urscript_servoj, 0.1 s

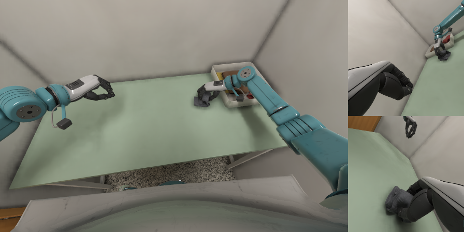R joints 46 32 -33 65 89 -66 -70, 559 -208 824, 7 21 -97, 32 92 22, 21, tips 15 28 124, 21 61 125, 4 66 125. L joints 27 68 -30 125 62 -30 7, 480 211 986, 36 -30 -88, -67 57 -47, 0, tips 14 -42 123, 22 -50 125, 4 -50 126. Torso joints 309. Base. Head -5 58. Camera 136 -6 1350, 53 -5 -85, -9 -100 0
servoj([0.7988, 0.5528, -0.5791, 1.1298, 1.5560, -1.1603, -1.2149]) # right
rq_move(201) # right
set_thumb([0.015, 0.028, 0.124]) # right
set_index([0.021, 0.061, 0.125]) # right
set_middle([0.004, 0.066, 0.125]) # right
servoj([0.4709, 1.1869, -0.5290, 2.1861, 1.0841, -0.5246, 0.1137]) # left
rq_move(255) # left
set_thumb([0.014, -0.042, 0.123]) # left
set_index([0.022, -0.050, 0.125]) # left
set_middle([0.004, -0.050, 0.126]) # left
set_torso([0.309])
set_base([0.000, 0.000, 0.0000])
set_head([-0.0860, 1.0137])

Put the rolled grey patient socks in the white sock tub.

servoj([0.8019, 0.5656, -0.5800, 1.1626, 1.5498, -1.1698, -1.1810]) # right
rq_move(205) # right
set_index([0.021, 0.059, 0.125]) # right
set_middle([0.004, 0.065, 0.125]) # right
set_thumb([0.014, -0.043, 0.122]) # left
set_index([0.022, -0.048, 0.125]) # left
set_middle([0.005, -0.050, 0.124]) # left
